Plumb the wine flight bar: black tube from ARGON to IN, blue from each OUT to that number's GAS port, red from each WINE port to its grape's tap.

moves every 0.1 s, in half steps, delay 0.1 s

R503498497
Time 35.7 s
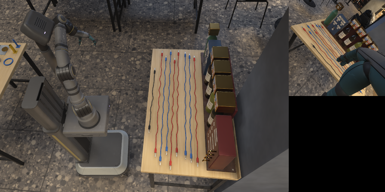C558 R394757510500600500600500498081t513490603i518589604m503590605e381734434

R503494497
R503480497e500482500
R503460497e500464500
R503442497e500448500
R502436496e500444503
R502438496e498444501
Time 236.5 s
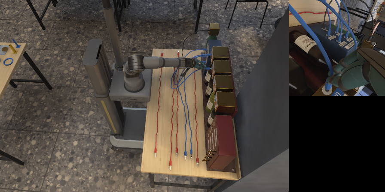C558 R582794479584549478510526596001t513532604i518545606m504547607e478728438

R541502489
R541502489
hold
hold
R512502493
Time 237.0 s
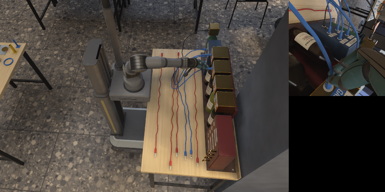C558 R585794478584549478510526596001t513532604i519545606m504547607e480728438

R506502495
R499502496
R492502496
hold
hold
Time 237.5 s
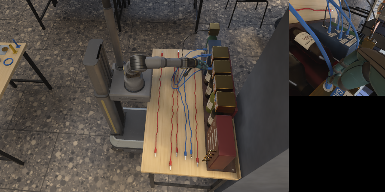C558 R585794478585548478510526596001t513533604i518545606m503547607e479728438

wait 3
Rt506537477i497473484m501482490
Rt503525487i498483491m501490493
Rt501504497i499500498m500502497
Rt500489500i500514500m500510498
Rt501487501i500513500m500510499
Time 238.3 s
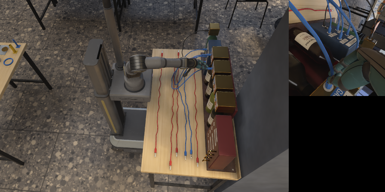C558 R585795478584548477511526596004t512532604i518547606m504549606e479728438

Rt501487501i500511499
R500500500t500494500i500503499m500503500
Rt500499500
hold
R497494500
R492486499
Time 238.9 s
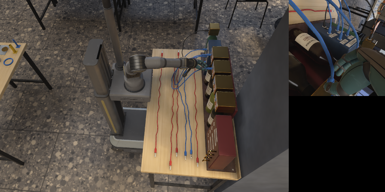C558 R584795478584549477511526596025t513520605i518558605m504558605e478728438

R482474500501502504500
R473464502502502509500
R461460504503506519500
R455462506503508529500
R450470508504510539500
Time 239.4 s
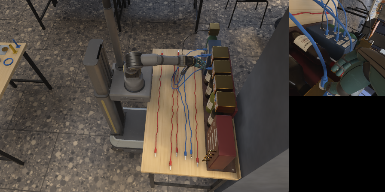C558 R579789478581554476511526596025t513521605i518558605m504558605e471723445

R447476508506512545500
R447480508506512547500
R447480505506514550500
R447480505506514550500e494488542
R450480506506514550500
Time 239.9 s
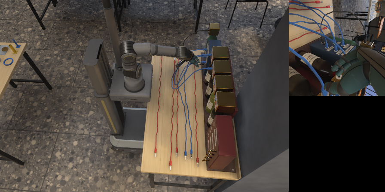C558 R568785480559576473511526596025t513521605i518558605m503558605e466719456

R453482506505512546500
R460484505505510540500
R469486503505508530500
R480490501502506521500
R489494499
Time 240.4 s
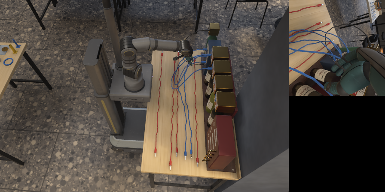C558 R558782481532590472511526596025t513521605i518558605m503558605e467718460

hold
hold
hold
hold
B500495500
B500481500
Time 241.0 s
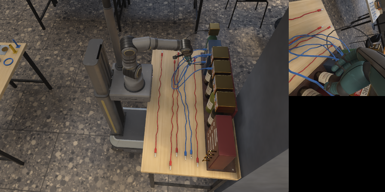C558 R557782481530591472511526596025t513521605i518558605m503558605e467718460

B501465500
B501455500
B501456500
B500467500
B500484500
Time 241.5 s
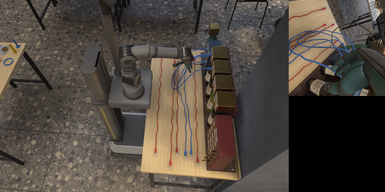C558 R556782462530591472511526596025t513521605i518558605m503558605e465718441

hold
hold
hold
hold
R501502486500504500500
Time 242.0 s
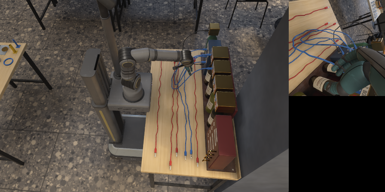C558 R555782461530591472511526596025t513521605i518558605m503558605e465718440

R502504475503508500500
R502508446504518499500
R501512421507528499500
R500518395509536498500e482504481
R499522378510544497500e483504486
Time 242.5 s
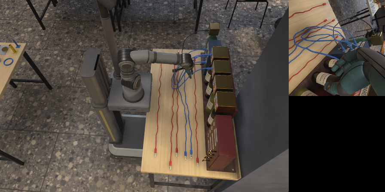C558 R555783452527592471521524595025t513521605i518558605m503558605e463718437

R497526366510548497500e487502490
R493528362510548497500e492502491
R492530360509548498500e500502494
R492532360509550498500e509502495
R491536362509550498500e515504487
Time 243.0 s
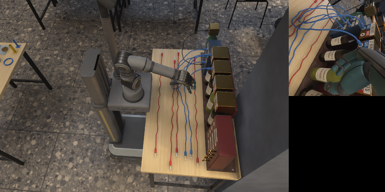C558 R554789426520593471551516585025t513521605i518558605m503558605e462719435

R489538363510550497500
R487544364510550497500
R487550367510550497500
R487558370509550498500
R488566374509550498500
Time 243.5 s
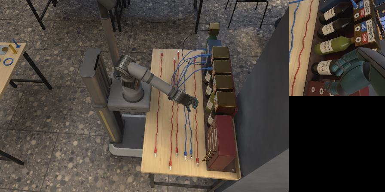C558 R551798396511596473579508561025t513521605i518558605m503558605e464722425

R489572378509550498500
R489580384510548497500
R489588391510548497500
R492598400510550497500
R495608410509550498500
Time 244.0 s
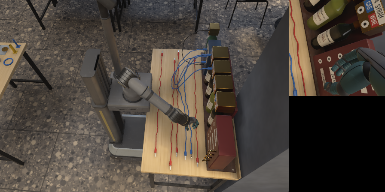C558 R549814373504597478595503531025t513521605i518558605m503558605e466731411

R500616422509550498500
R503624435509548498500
R506628448509546498500
R507622462507540496500
R509612474506534498500
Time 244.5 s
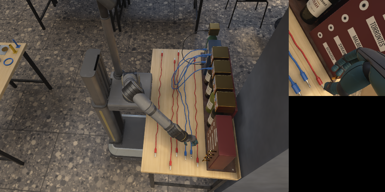C558 R549839360499599484600501499025t513521605i518558605m503558605e473743399

R508586485503526497500
R508562494502518499500
R506534498
R503516500
hold
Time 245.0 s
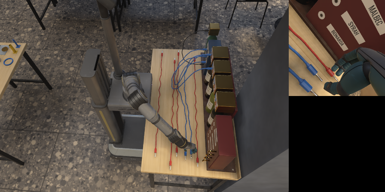C558 R550851358498599486599500487025t513521605i518558605m503558605e476751395

hold
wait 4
R503500500
hold
hold
R501498502
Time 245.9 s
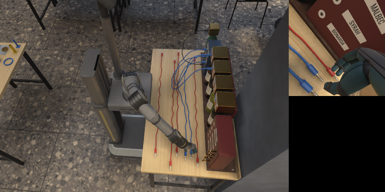C558 R550851358498599486599500487025t513521605i518558605m503558605e477751395

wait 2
R505506503
R508514506
R515526511502500499500
R519538516
R524550519
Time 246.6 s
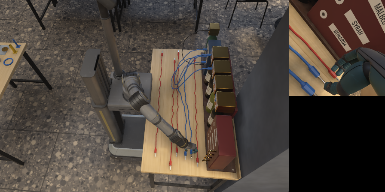C558 R552854359498599486599500487025t513521605i518558605m503558605e478753395

R526558522
R523560518
R517556514
R509546508
R507534505
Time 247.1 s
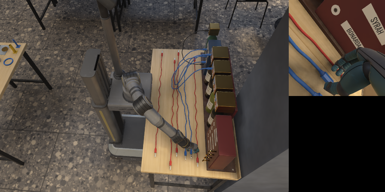C558 R556866363498599487599500487025t513521605i518558605m503558605e482761392

R504524502
R503514500
hold
R500506500
Rt500503500i500499501m500497500
Rt500506500i500497501m500495500
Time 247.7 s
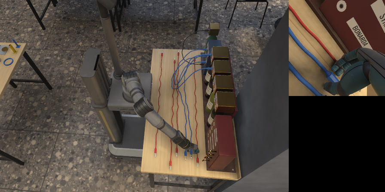C558 R556868363499599486599499487023t513521605i518557605m504556605e483764392

Ri500496500m500495500
Rt500505500i500495500m500495500
Rt500505500i500494500m500495500
Rt500505500m500495500
Rt500500499i500493500m500500499
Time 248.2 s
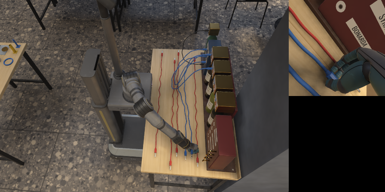C558 R557868363500599486599499487013t513527605i518554606m503551606e483764391

Rt500499499i500491499m500501499
Ri500490499
Ri500489498
Rt500505499i499493498m500499500
Rt501514497i499490496m500496499
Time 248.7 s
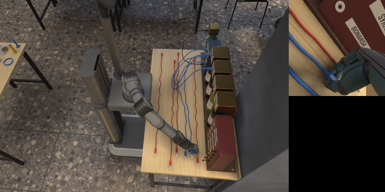C558 R557868363500599486599499487012t513526604i518549607m503552605e483764391

Rt502521493i499486494m500494498
Rt503520492i499484493
Rt502520492i498482493m500493497
hold
hold
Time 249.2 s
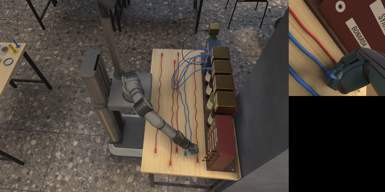C558 R557868363499599486599499487009t512528604i516549606m503550605e483764391

R496508498
hold
hold
R496502498
R496492498
R496474501500496503500
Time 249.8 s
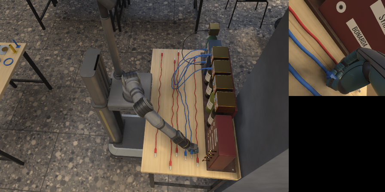C558 R556868363499599487599499487009t512528604i516549606m503550605e483764392

R497450505500490503500
R496424511498480504500t502514495i501487495m501497499
R494408518497470505500
R495398528495462507500
R495394538495456507500t502517494i500487495m500496499
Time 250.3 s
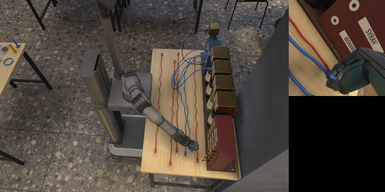C558 R555852366499599484600502504010t512527604i517549606m503550605e480753395

R497394552495452507500t502519493i500486494m500495498
R499396561495452507500t503521492i499484494m500494498
R501400570495450507500
R503406576496450508500i498485494
R504412583496450508500
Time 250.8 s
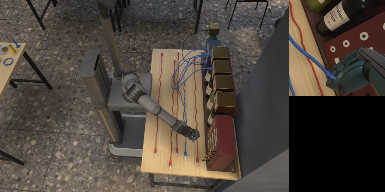C558 R555834377500598480594507533010t512527604i517549606m503550605e474740403

R508416587496450508500
R510420593495450507500
R513424596495450507500e503458550
R513428599495450507500e504462549
R514430601496450508500
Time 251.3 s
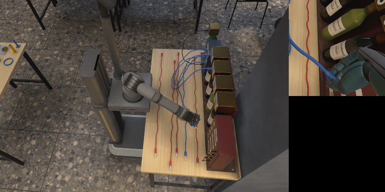C558 R557818395503597476577513563010t512527604i517548606m503550605e473731412

R515434602496450508500
R515436602495450510500
R517440604494452508500
R518444605495452507500
R521448608495452507500t502519493i500487494m501496498
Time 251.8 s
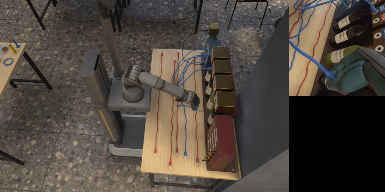C558 R560805416506596474551520584010t512527604i517548606m503550605e476726420

R522450607495450507500t502517494i500488495m501497498
R524454606495452507500t502516495i500489496
R525458604495456507500
R527464597497462505500
R531470589497470505500
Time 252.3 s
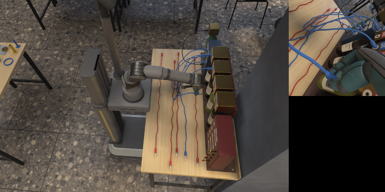C558 R565795439511596473518525595010t512527604i519549606m504551605e482725424

R529480575498478504500
R529488559
R524494540501494502500
R518498524
R510500512
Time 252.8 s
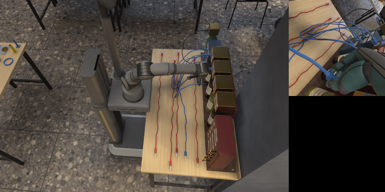C558 R570793449511596473511526596010t512527604i519549606m504551605e489728425

R505500506
hold
hold
Rt503516495
hold
hold
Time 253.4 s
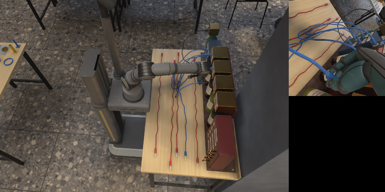C558 R570793450511596474511525596010t513527605i519549606m504551605e489728426

hold
R500500497
hold
hold
R504500499
R512500498500504500500
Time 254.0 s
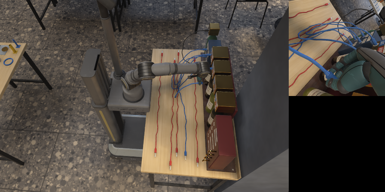C558 R570793449511596474511525596010t513527605i519549606m504551605e489728425

R521500498499506498500
R531502497499510498500
R537502497499510498500
R540502498499508498500
R537500497499506498500
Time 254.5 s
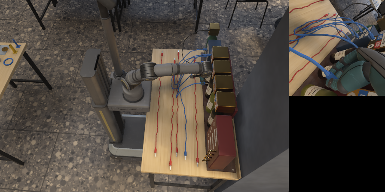C558 R577794449510596472516526595010t513527605i519549606m504551605e494730425

R533500496t504516494
R530500495500502497500
R527500495
R524500498499500496500
R520500496499500496500t503517494i498486495m500495499
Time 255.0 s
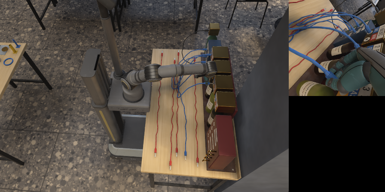C558 R583794449511595472518526595010t514528604i519549607m504551605e499734425

R516498497t503519492i498485494m500494498
R515498496t502521491i497483493
R512500495500500497500
hold
Rt503520492
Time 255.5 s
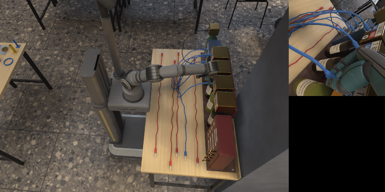C558 R584794449513595472518526595009t514528604i516550606m504551605e500734425

hold
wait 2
R502500496500500500500t501511497i501491497m500497499
R500500497t499500500i500499500m500499500
Rt500499500i499501500m500501500
R499500498t500499500i499502500m500502500
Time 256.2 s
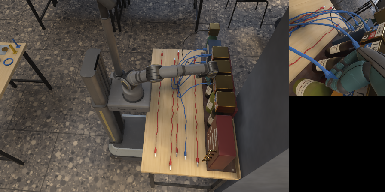C558 R584794448513595472518526595013t514526605i516551607m504552605e500734425

R499500498499500496500t500499500i499502500m500503500
R496500498499498493500t500498500i500503500m500503500
R494500500497494484500t500495500i500507499m500505500
R492500499496492477500t499496500i501505499m500503500
R489500499495488470500t499498500i502503499m500501500
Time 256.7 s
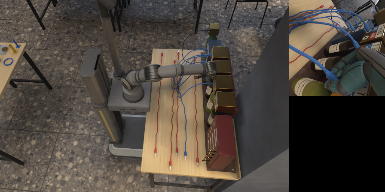C558 R584794448520594471517526595022t514522605i516557606m504557605e496732425

R486500499495486463500
R484502500495486460500
R484504500492486457500i500499500
R484504500492484457500e439482486
R486504499492484457500
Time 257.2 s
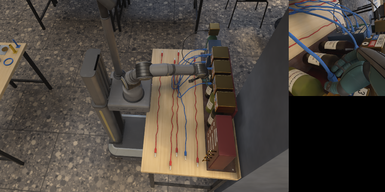C558 R581794448550581471515526596022t513522605i517557606m504556605e484726424

R486504499494484455500
R486506499495484457500
R486506499495484457500
R487504498494484458500
R489502499493486461500
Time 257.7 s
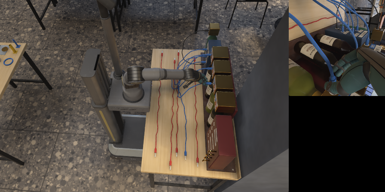C558 R580795448575561475512526596022t513522605i517556606m504556605e474728417

R490502498494488465500
R492502499497490474500
R496502498497494481500
hold
R500500500
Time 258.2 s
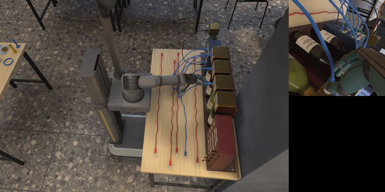C558 R579795448584549477511526596022t513522605i517556606m504556605e470732410

hold
Rt500503500i500496500m500497500
Rt500505500i500494500m500495500
Rt500505500i500494500
Rt500505500i500494500m500495500
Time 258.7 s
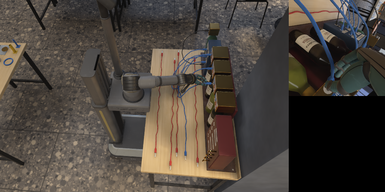C558 R578795448585548477511526596013t513526605i517551606m504552605e470732410

Rt500505500i500494500m500495500
Rt500505500i500494500m500495500
Rt500505500i500493499m500495500
Ri500498499m499500500
Rt501516494i499488495m500494497
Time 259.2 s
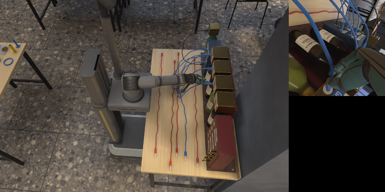C558 R578795448585548477511526596004t513530605i518546606m503548606e470732410

Rt503530485i498478489m500489494
Rt505538476i497471484m501485492
R506500498
R510500497
R517502496m502485492
R525502495
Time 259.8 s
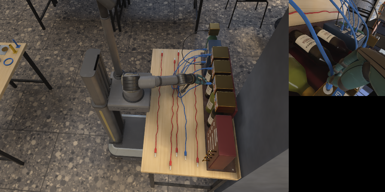C558 R578795449585548478510526596001t513533604i519544606m503548606e471732410

R532500494i496472484
R536502493
R538502492
R535504492
R522500495
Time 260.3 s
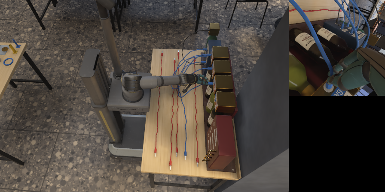C558 R582795448585548478510526596000t513532604i519544606m501545604e474732410

hold
R513502494
R506502495
R499502496
R495502497
